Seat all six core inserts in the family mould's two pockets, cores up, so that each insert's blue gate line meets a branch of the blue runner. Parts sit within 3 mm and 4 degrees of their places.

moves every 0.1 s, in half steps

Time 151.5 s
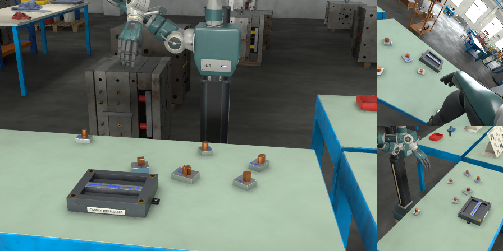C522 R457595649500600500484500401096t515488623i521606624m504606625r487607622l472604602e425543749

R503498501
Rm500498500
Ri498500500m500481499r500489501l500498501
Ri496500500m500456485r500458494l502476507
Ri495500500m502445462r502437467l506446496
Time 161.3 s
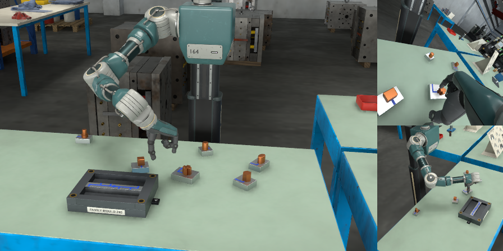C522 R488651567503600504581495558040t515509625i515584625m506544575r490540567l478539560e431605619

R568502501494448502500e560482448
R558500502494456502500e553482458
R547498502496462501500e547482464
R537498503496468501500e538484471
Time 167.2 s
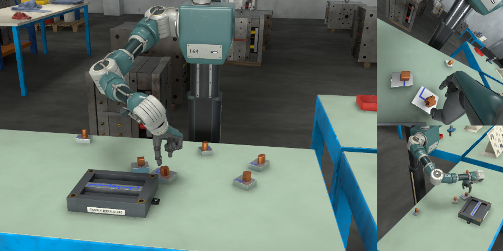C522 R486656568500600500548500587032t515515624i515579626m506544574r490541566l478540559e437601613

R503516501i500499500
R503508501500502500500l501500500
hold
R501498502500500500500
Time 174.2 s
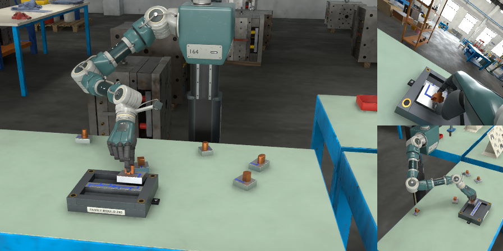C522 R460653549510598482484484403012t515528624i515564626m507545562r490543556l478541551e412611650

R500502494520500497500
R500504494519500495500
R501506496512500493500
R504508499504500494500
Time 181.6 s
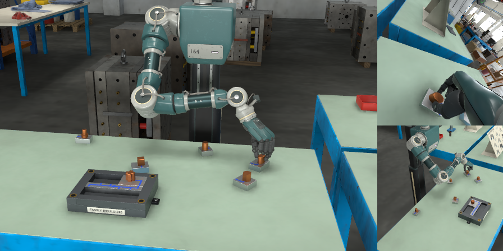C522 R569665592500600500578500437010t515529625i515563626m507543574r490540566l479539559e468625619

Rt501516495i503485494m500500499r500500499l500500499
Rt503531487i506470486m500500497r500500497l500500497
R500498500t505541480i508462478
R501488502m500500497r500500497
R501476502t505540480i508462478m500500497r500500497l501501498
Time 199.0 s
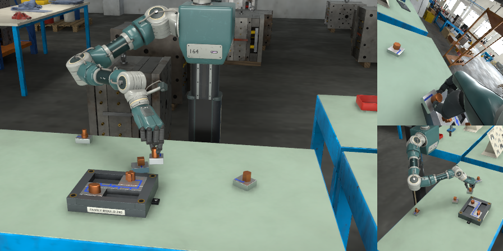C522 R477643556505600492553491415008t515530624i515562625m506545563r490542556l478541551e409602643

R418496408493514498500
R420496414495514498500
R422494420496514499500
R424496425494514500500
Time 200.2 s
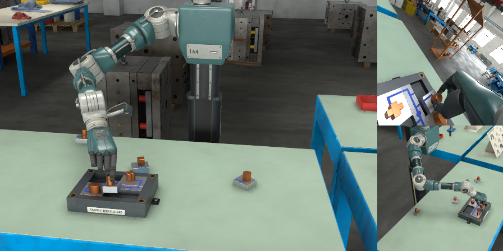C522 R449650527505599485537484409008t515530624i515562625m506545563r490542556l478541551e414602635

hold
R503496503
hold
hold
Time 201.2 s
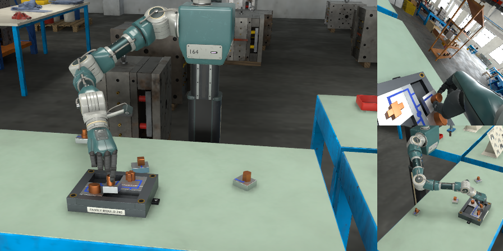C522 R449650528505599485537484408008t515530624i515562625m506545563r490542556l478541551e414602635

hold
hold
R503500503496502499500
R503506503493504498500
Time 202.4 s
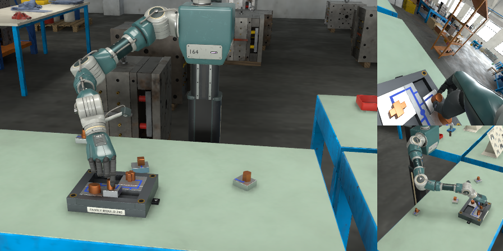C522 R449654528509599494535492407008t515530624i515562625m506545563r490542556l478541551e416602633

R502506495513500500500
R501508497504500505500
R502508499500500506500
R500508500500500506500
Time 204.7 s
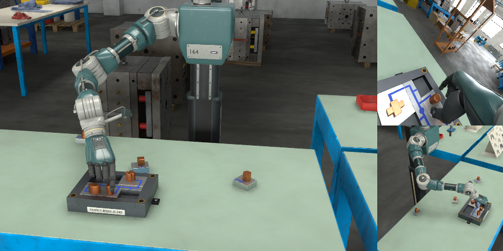C522 R448654527506600498536496407029t515517624i515578625m506544571r490540563l479540557e418601630

R522464509500506500500m500499503r500500502l500500502
R549478516500516500500r500500502
R580494526501524502500
R609502537501532504500
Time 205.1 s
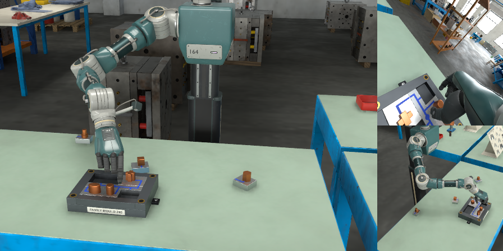C522 R457650530505600498527497404029t515517624i515577625m506543574r490540566l479540559e417601631

R628500541501538504500
R634498541501542502500l500499501
R632498542501542502500e564536464
R632498542501542502500e576534458
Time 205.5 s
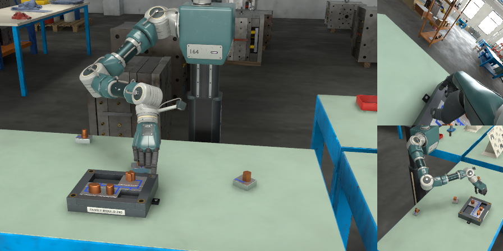C522 R483650538503600498499498400029t515517624i515577625m506543574r490540566l479539560e426609626

R632498542501540502500
R633498543501540502500
R633498543501540504500
R633500543503542503500e632524459
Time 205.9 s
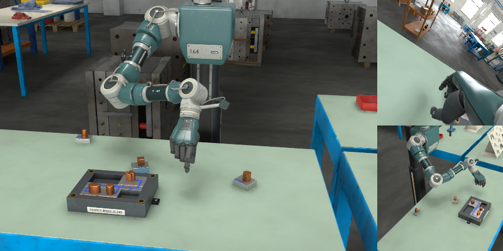C522 R509650547502600497471498404029t515517624i515577625m506543574r490540566l478539560e447616617

R633500543503542503500e638516465
R632498542503540501500e640504470
R628500543501538502500e633480469
R619504540501536502500e620458467
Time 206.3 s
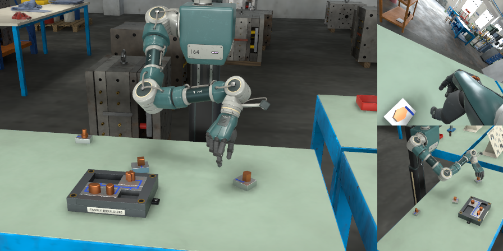C522 R536650556501600499445500417029t515517624i515577625m506543574r490540566l478539560e475617611

R599514532501532502500e601454474
R565530521502522499500e570470487
R534540511502512499500e537484495
R510534505e514492497
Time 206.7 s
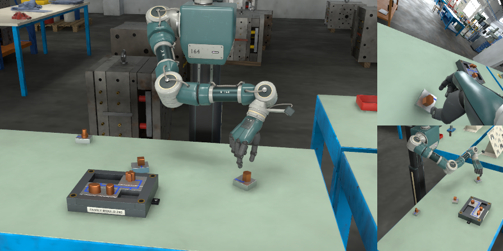C522 R551656560500600500431500427029t515517624i515577625m506543574r490540566l478539560e491610608

R501520502e501496497
hold
hold
hold
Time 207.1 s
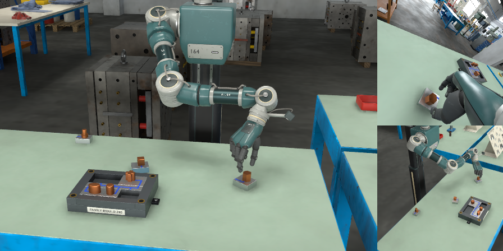C522 R551658560500600500431500427029t515517624i515577625m506543574r490540566l478539560e491610608

hold
R501500502
R499502503
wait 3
R500510500498502501500t500504500i500496500
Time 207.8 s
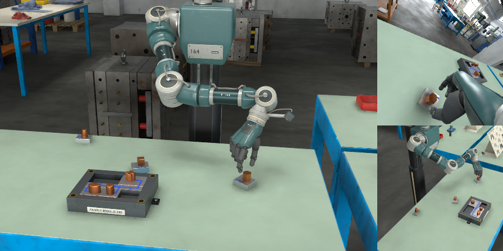C522 R551659560500600500431500427029t515517624i515577625m506543574r490540566l478539560e491610608

R500522500t500505500e504496499
R502528499i500496500e503494497
R500524500t500504500i500496500e502494495
R501520502t500503500i500496500e502500499
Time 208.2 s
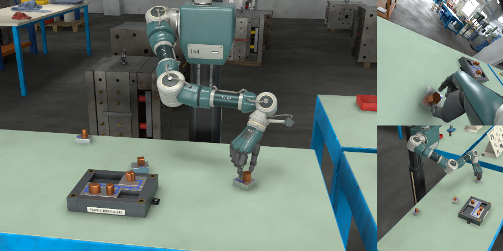C522 R551664560500600500431500428022t515521624i515572625m506543574r490540566l478539560e491609607

R499512503t500503500i500496500
R501506502t500503500i500496500
Rt500504500i500496500
Ri500496500
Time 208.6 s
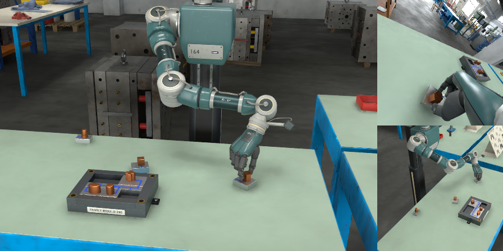C522 R551666560500600500431500428016t516525624i515568625m507543574r490540566l478539560e492610608

Rt500504500i500496500
Rt500504500i500496500
Rt499500500i499500500
Rt501515496i502485495m500500499r500500499l500501499
Rt503530488i505471487m500500497r500500497l501500497
R499498503t505540480i508461479l501501497
R499488503m500500497r500500497
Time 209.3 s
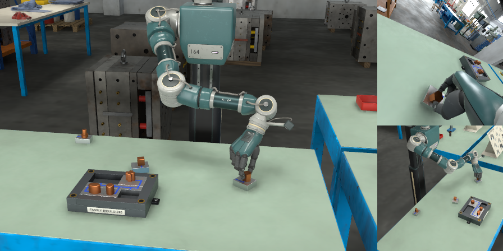C522 R551666560500600500431500428009t516530624i516563625m507543572r490540564l479539557e492610608

R500474500m500500497r500500497l501500497
R500454500m500500497l500500498
R501440502i508461479m500500497r500500497l500500498e495468481
R501436502m500500497r500500497l500500498e493456475
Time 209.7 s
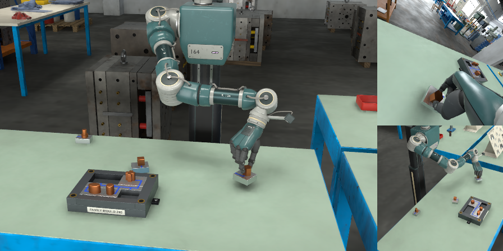C522 R551659560500600500431500428008t516531624i515564625m507544568r490540560l479540555e491607606

R499446503e494462479
R499468503m500500497r500501498l500501498e498480488
hold
hold
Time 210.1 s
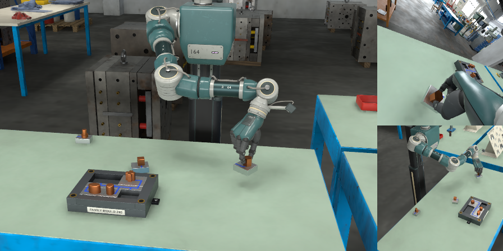C522 R551652560500600500431500428008t516531623i515564625m507544565r491541558l479540552e490602603

Rt504537482m500501498r499501499l500501499
R498492501
R492482501500496500500e486482490
R477468500501488502500r500501499l500501499e465466481
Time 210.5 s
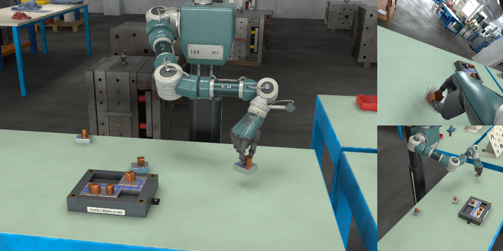C522 R551651560500600500431500427009t516531624i515564625m507545563r490541557l478541552e489601602

R444454497499470504500e416456475
R408446493501452504500e372454480
R380460490502438506500e335456496
R367480491502430506500e320458519
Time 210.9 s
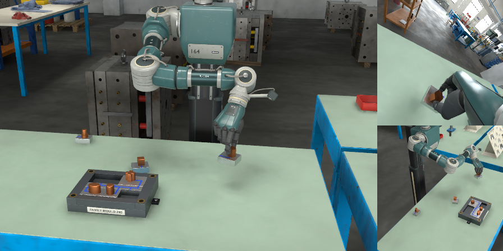C522 R535642558497600499456498410009t516531624i515564625m507545563r490542556l478542551e466592599

R364494494500426506500e316470545
R364494494498426507500
R366496493498426507500
R367496491498426505500e352454596
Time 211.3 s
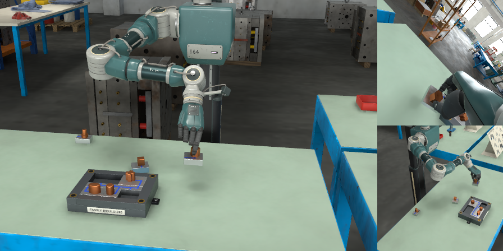C522 R506642556493600496508496400009t516531624i515564625m507545563r490542556l478542551e430586611

R367498491498426505500e370450605
R369496492497428503500e396444599
R389496493496438501500e427446580
R410494492496450499500
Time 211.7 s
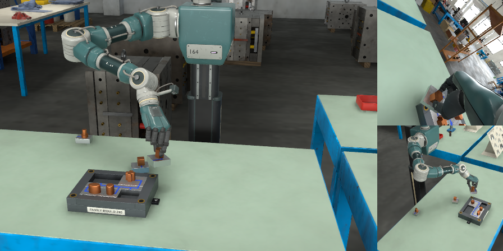C522 R480642555493599490554495416009t516531624i515564625m507545563r490542556l478542551e408575630

R423494494496456501500
R425496493496458501500
R426496495496460501500
R428496496496460499500e486522531
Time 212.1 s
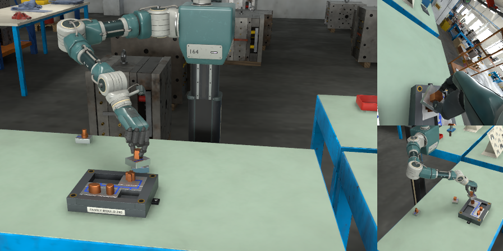C522 R464642552496599486576494436009t516531624i515564625m507545563r490542556l478542551e403570637

R429494498496458499500e491542527
R418496498496452499500e498556518
R402494495496444499500e507552502
R405496496496446499500e512534487
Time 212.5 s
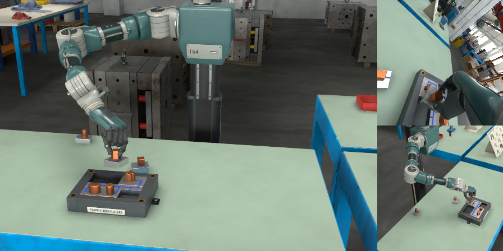C522 R446642551501598482593493464009t516531624i515564625m507545563r490542556l478542551e402580642

R427498497495456498500e516518473
R457508499496470499500e515510476
R483524500
R499532503501496502500
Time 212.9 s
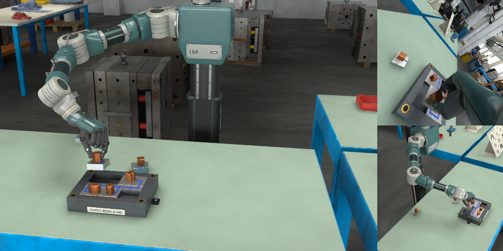C522 R435645550506598480599491486009t516531624i515564625m507545563r490542556l478542551e404583639

R503526503
R503512503
hold
hold
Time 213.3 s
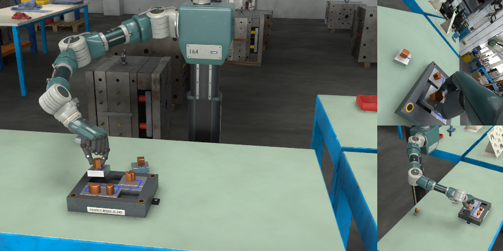C522 R435650550506598481599491486009t516531624i515564625m507545563r490542556l478542551e405585638

hold
R503496501
hold
hold
hold
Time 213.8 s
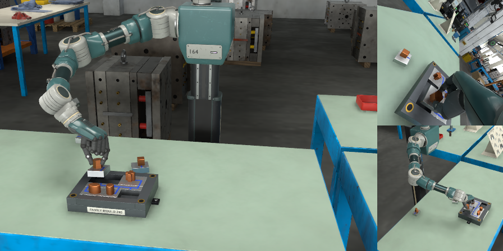C522 R435650550506598481599491486009t516531624i515564625m507545563r490542556l478542551e405585638

hold
R505492502
hold
Rt503537482i508460478r500501500
hold
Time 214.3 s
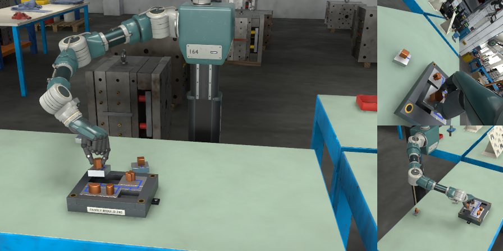C522 R435650550506598481599491486009t516531624i515564625m507545563r490542556l478542551e405584638

hold
R503500503501498497500
R503506503504496494500
R503510501
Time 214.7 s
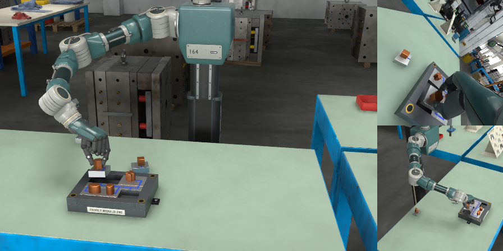C522 R436651550508598482599490487009t515531624i516564625m507545563r490543556l478542551e406585637

R500510500
R501508502
R504506505
R505502509502500499500
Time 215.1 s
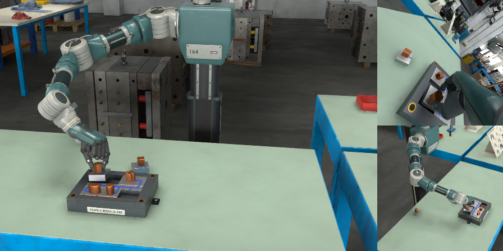C522 R435654550509598483599489487009t515531624i516564625m507545563r490543556l478542551e407587636

R505498513506500498500
R503496508512498498500
R502498499518498498500
R504504494523498500500
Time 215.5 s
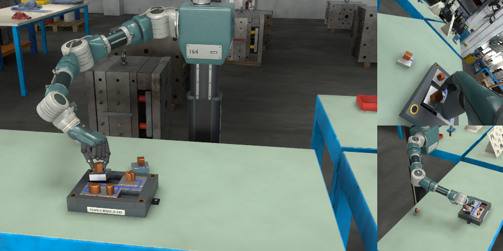C522 R436654551510599491598488487009t515531624i516564625m507545563r490543556l478542551e409587633

R504506494522498503500
R505510496515498505500
R503512497507500508500
R502512499503500509500
